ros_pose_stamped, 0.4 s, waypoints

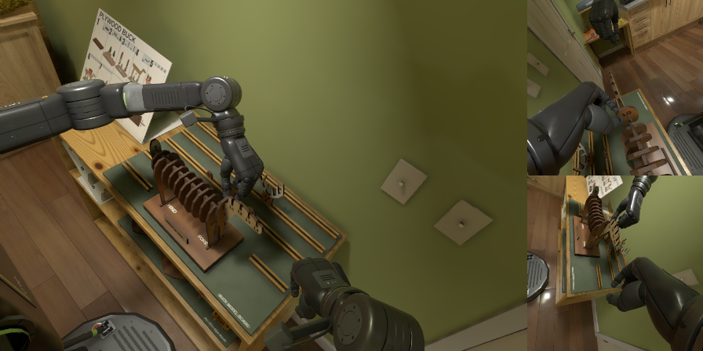R 375 -352 1155, 0 0 -100, 58 82 0, 5, tips 15 32 125, 16 61 125, 6 44 74, -10 41 66, -21 39 60. L 454 -101 1120, -28 -5 -96, -5 100 -3, 0, tips 15 -37 124, 16 -57 126, 7 -45 64, -10 -42 57, -22 -42 52. Base. Camera 145 -382 1703, 54 36 -76, 68 -72 14
right_pose: {position: {x: 0.3750, y: -0.3524, z: 1.1548}, orientation: {x: 0.303, y: 0.953, z: -0.001, w: 0.001}}
right_gripper: {position: 0.0053}
right_thumb: {thumb_x: 0.0149, thumb_y: 0.0322, thumb_z: 0.1247}
right_index: {index_x: 0.0157, index_y: 0.0612, index_z: 0.1252}
right_middle: {middle_x: 0.0063, middle_y: 0.0439, middle_z: 0.0737}
right_ring: {ring_x: -0.0096, ring_y: 0.0408, ring_z: 0.0664}
right_little: {little_x: -0.0211, little_y: 0.0393, little_z: 0.0596}
left_pose: {position: {x: 0.4536, y: -0.1015, z: 1.1199}, orientation: {x: 0.020, y: -0.989, z: 0.020, w: 0.144}}
left_gripper: {position: 0.0000}
left_thumb: {thumb_x: 0.0154, thumb_y: -0.0375, thumb_z: 0.1243}
left_index: {index_x: 0.0161, index_y: -0.0572, index_z: 0.1258}
left_middle: {middle_x: 0.0066, middle_y: -0.0449, middle_z: 0.0645}
left_ring: {ring_x: -0.0103, ring_y: -0.0423, ring_z: 0.0574}
left_little: {little_x: -0.0216, little_y: -0.0415, little_z: 0.0520}
base: {forward: 0.0000, left: 0.0000, turn_left: 0.000}

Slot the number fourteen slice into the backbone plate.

right_pose: {position: {x: 0.3751, y: -0.3524, z: 1.1551}, orientation: {x: 0.303, y: 0.953, z: -0.001, w: 0.001}}
right_gripper: {position: 0.0055}
right_thumb: {thumb_x: 0.0150, thumb_y: 0.0322, thumb_z: 0.1247}
right_index: {index_x: 0.0156, index_y: 0.0609, index_z: 0.1252}
right_middle: {middle_x: 0.0065, middle_y: 0.0440, middle_z: 0.0730}
right_little: {little_x: -0.0209, little_y: 0.0393, little_z: 0.0597}
left_pose: {position: {x: 0.4544, y: -0.1017, z: 1.1196}, orientation: {x: 0.020, y: -0.989, z: 0.020, w: 0.144}}
left_gripper: {position: 0.0030}
left_thumb: {thumb_x: 0.0153, thumb_y: -0.0340, thumb_z: 0.1243}
left_index: {index_x: 0.0152, index_y: -0.0606, index_z: 0.1257}
left_middle: {middle_x: 0.0066, middle_y: -0.0439, middle_z: 0.0675}
left_ring: {ring_x: -0.0103, ring_y: -0.0423, ring_z: 0.0594}
left_little: {little_x: -0.0216, little_y: -0.0395, little_z: 0.0540}
base: {forward: -0.0001, left: -0.0001, turn_left: 0.000}
